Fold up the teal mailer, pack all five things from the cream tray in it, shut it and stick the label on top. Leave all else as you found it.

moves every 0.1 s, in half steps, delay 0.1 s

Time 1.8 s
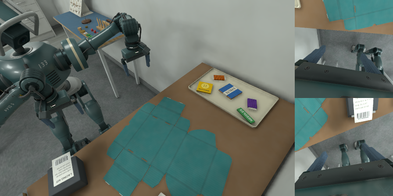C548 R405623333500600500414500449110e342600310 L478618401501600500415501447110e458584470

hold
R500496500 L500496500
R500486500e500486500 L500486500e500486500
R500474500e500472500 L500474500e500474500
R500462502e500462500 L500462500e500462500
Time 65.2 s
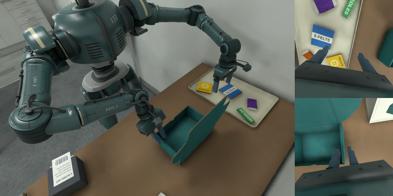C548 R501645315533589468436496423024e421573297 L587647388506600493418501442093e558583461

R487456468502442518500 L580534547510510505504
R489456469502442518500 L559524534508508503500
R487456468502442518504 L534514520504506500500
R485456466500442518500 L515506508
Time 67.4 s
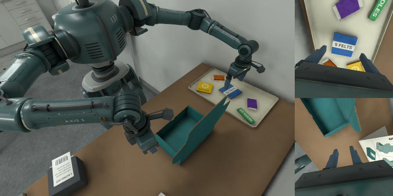C548 R492620299515599503542496409036e410557295 L606655398501600500414501450105e558586455

L504574500
L502554500
R500500500 L500528500
L500508500
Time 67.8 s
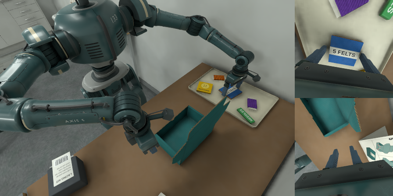C548 R492620299515599503542496409036e410557295 L607669398500600500414500450105e557592450

hold
L500500502500500500472
L500500500
hold
hold
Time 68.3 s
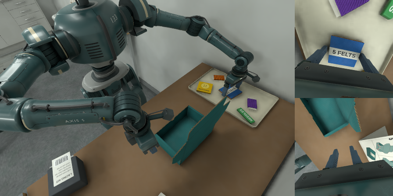C548 R492620299515599503542496409036e410557295 L607669398500600500414501450096e557592451

hold
hold
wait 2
L500464500
L494430495
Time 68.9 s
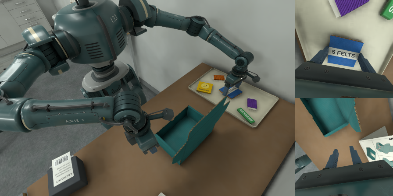C548 R492620299515599503542496409036e410557295 L607668398500600501414500450088e557591451

L472414477500498500500e510460521
L445420454500496502500
L422442435500494502500
L408466422500494502500
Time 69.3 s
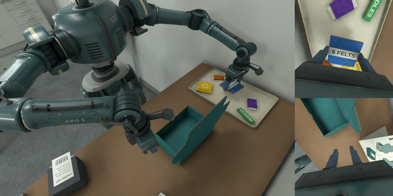C548 R492620299515599503542496409036e410557295 L601653394501600500414501448088e558585455

L404478417500494502500
L402478415500494500500
L402478417500494500500
L404480417500494502500e500502440
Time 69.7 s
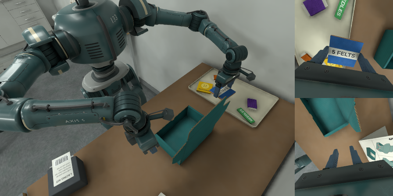C548 R492620299515599503542496409036e410557295 L581646377501600500417501444088e559586449

L404482415500494502500
L404488415
L404494417500496500500
L404500415500494500500
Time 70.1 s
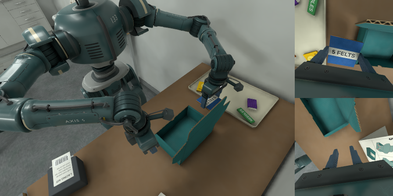C548 R492620299515599503542496409036e410557295 L558642357501600501419501441088e557588430

L404504415500494502500
L405506413498496502500e464510408
L405506413498496500500e458504407
L410512418498496500500e451506412
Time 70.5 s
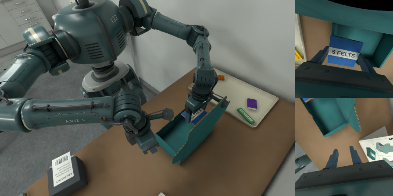C548 R492620299515599503542496409036e410557295 L540643341501600501422501438088e551591415

L430540438500496500500
L456572461
L480592482
L494594495498500500500
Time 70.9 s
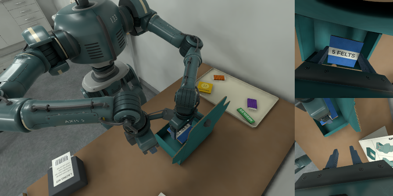C548 R492620299515599503542496409036e410557295 L524654327501600501423501436088e539597399

L502578502
L502554502
L502526500
hold
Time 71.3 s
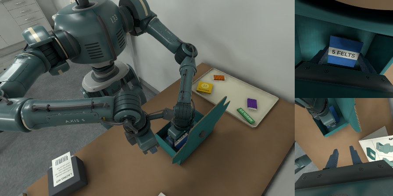C548 R492620299515599503542496409036e410557295 L524668326501600500423501436088e536602400

hold
L500500500
L500500500500500500514
L500500500500500500509
hold
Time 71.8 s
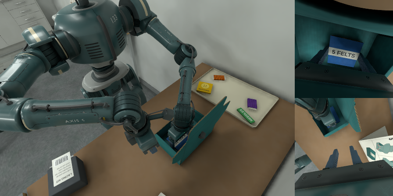C548 R492620299515599503542496409036e410557295 L524669326501600500423501436089e536602400

hold
L500494500
L500466500
L502430500e522466502
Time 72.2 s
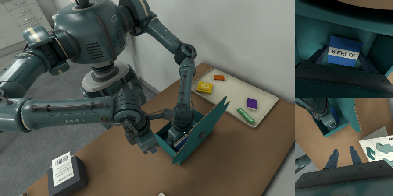C548 R492620299515599503542496409036e410557295 L524668326501600500423501436097e536602400

L502400502e528452501
L509390509500498500500
L538414536500494500500
L570452564502490500500
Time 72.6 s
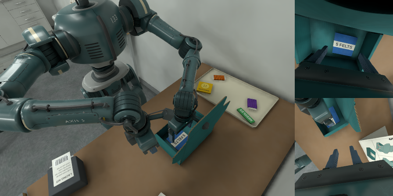C548 R492620299515599503542496409036e410557295 L525649327502600500424501435097e542593401

L592480582502486500500
L593492586502486502500
L593496588502486502500e540486595
L589498590500486500500
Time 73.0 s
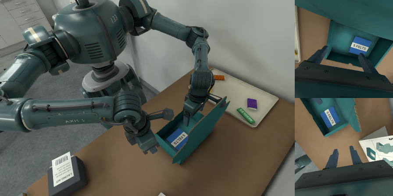C548 R492620299515599503542496409036e410557295 L542643343501600500430501429097e552591418

L582504597500484500500
L569512604500484500500
L557518611502482500500
L544524615502480500500
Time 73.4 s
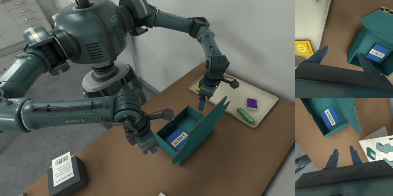C548 R492620299515599503542496409036e410557295 L559643364501600500438500421097e558589439

L535528620500480500500
L530530620500480500500
L528530618500482500500
L526528613502482500500
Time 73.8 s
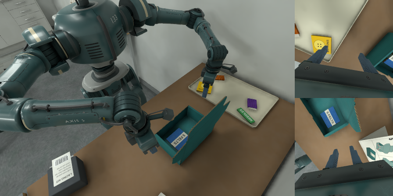C548 R492620299515599503542496409036e410557295 L568649389501600500451500413097e557586463

L523522591502484500500
L516514562500490500500
L509508531500496500500
hold
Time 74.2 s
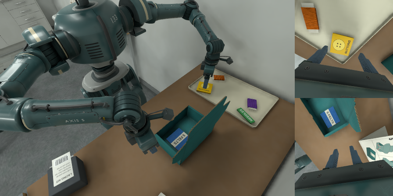C548 R492620299515599503542496409036e410557295 L573654408501600500460500408097e552580478

L500500500
hold
L500504500
L500522500500502500500
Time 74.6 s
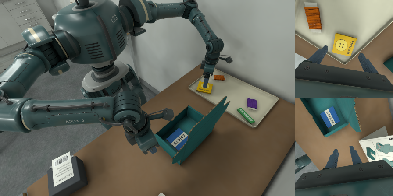C548 R492620299515599503542496409036e410557295 L573654410501600500461501408097e552580479

L502542500
L504552500500502500500
L502552500500502500500e503514486
L500544502e503508488
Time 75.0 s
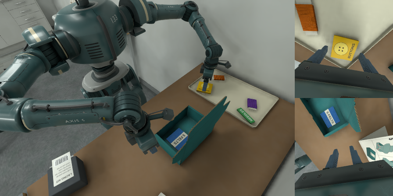C548 R492620299515599503542496409036e410557295 L574663410500600500459501409097e552582478

L500530500
L500516500
hold
hold
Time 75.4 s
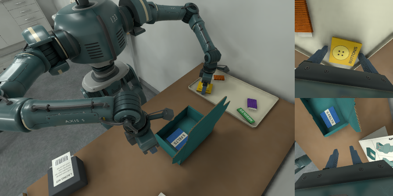C548 R492620299515599503542496409036e410557295 L574669410501600500459501409097e553584476

L500500500500502500471
hold
L500500500500500500500
hold
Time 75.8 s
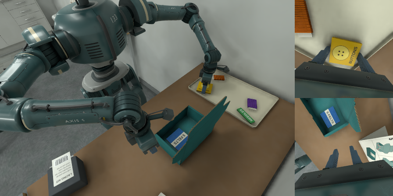C548 R492620299515599503542496409036e410557295 L574669410501600500458501409081e553584476

hold
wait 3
L500464500
L499430492
L492414463500506500500
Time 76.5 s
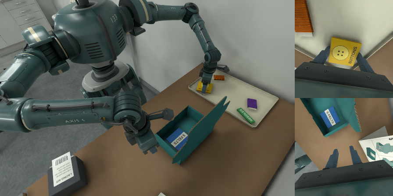C548 R492620299515599503542496409036e410557295 L574664410501600500458501409081e553582477

L481420430500510500500
L474438401500514500500
L472462386502518500500
L471472378502520500500
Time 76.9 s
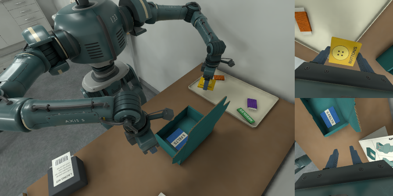C548 R492620299515599503542496409036e410557295 L570650397501600500453500412081e555583470

L467474376500518500500e516516387
L461478379498518500500
L452482382498518500500
L439488389500518500500
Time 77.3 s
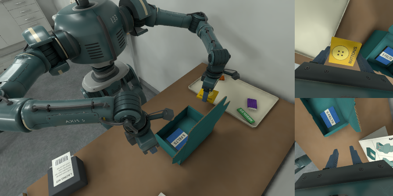C548 R492620299515599503542496409036e410557295 L563644370501600501441501419081e559588445

L429492396500516500500
L416500403498514500500
L409504410498514500500e468506406
L407506414500514500500e461504409
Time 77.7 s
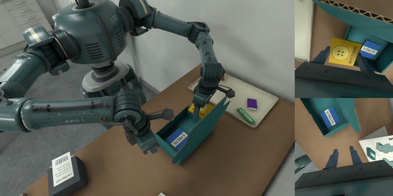C548 R492620299515599503542496409036e410557295 L547642348501600501432501427081e554591423

L408510416498512500500e453506409
L419530427498510500500e450514422
L438552443498508500500
L465578468
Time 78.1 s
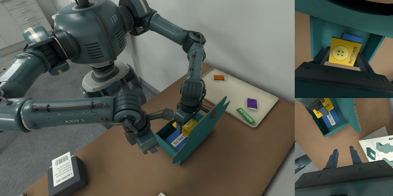C548 R492620298515599503542496409036e410557295 L528646330501600501425501434081e544592404

L489592489500502500500
L502580502
L502554502
L502526500
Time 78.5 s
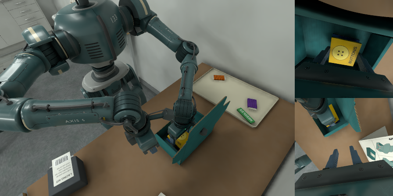C548 R492620299515599503542496409036e410557295 L524663326501600501424501435081e537599399

hold
hold
L500500502
L500500502500500500514
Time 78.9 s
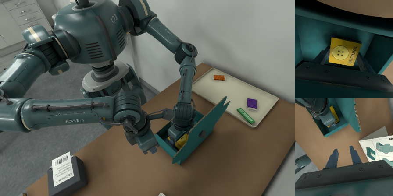C548 R492620299515599503542496409036e410557295 L524666326501600501424501435081e537601399

L500500500500500500508
hold
hold
L500494500
L500466500
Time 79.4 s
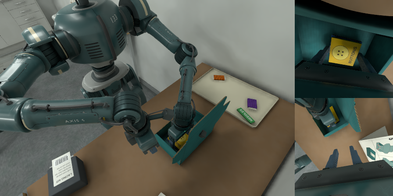C548 R492620299515599503542496409036e410557295 L524666326501600501424501435089e537601399

L502432500
L507404507500498500500e529456507
L518396518500496500495e537450516
L548426543500490500500
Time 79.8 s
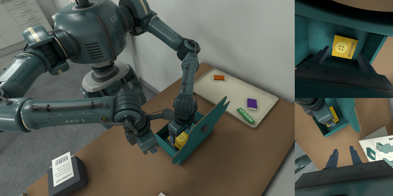C548 R492620299515599503542496409036e410557295 L524653327501600500424501435089e540596400

L577464571500484500495
L594488584502482500500
L593496586502482502496
L591498588500480500500
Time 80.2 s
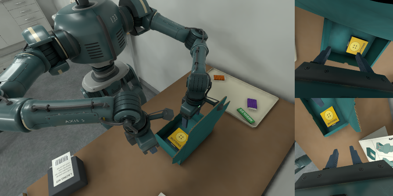C548 R492620299515599503542496409036e410557295 L539642340502600500431501428079e551591414

L589498590500480500497e530488594
L585502593502480500500e524482593
L580506597502482500500
L572512600500482500500
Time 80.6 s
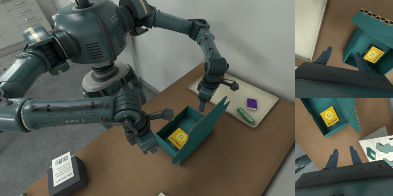C548 R492620299515599503542496409036e410557295 L558642359501600500442501418072e557589434

L567516606500482500494
L565518609500482500500
L563518609500482500500
L561520607502482500500
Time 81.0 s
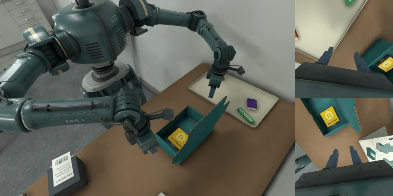C548 R492620299515599503542496409036e410557295 L573645381501600500454500411066e558586455

L561520607502482500495
L561520609500482500500
L561520609500482498496
L561518607500484498500
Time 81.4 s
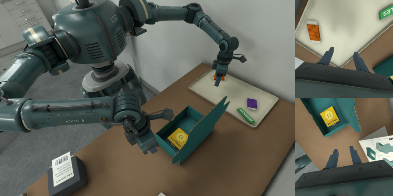C548 R492620299515599503542496409036e410557295 L586650405500600500466500406061e555582472

L559516603500484500500
L546514581500486500500
L530510557502490500500
L517504530
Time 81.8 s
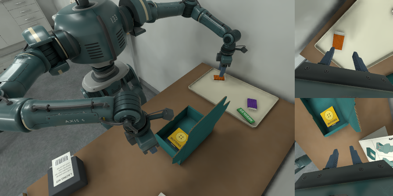C548 R492620299515599503542496409036e410557295 L598653425500600500477500403057e551578481

hold
hold
hold
hold
L500522500
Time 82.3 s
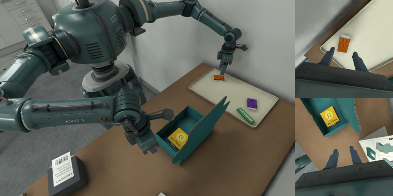C548 R492620299515599503542496409036e410557295 L600654429500600501479501402057e551578482

L502544502
L502556502e506514485
L502552502
L500542500
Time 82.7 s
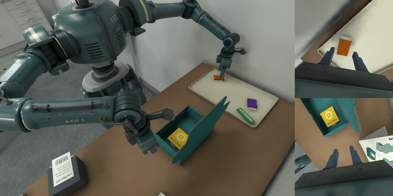C548 R492620299515599503542496409036e410557295 L600662429500600501479501402057e552580480

L500532502
L500518502
hold
hold
